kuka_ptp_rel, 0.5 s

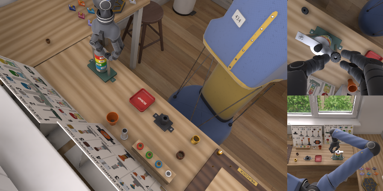R joints 124 41 -122 119 -71 18 30, 665 -231 917, -1 0 -100, -70 72 0, 25, tips 0 -24 177, 15 24 178, -15 23 178. Torso joints 559. Base. Camera 894 359 1621, -33 -41 -85, -87 48 11

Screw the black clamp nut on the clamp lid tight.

PTP_REL {A1 1.65, A2 -1.19, A3 -2.67, A4 0.07, A5 2.32, A6 0.45, A7 -51.42}
GRIP(24.8)
SET_torso({t1 1.1})
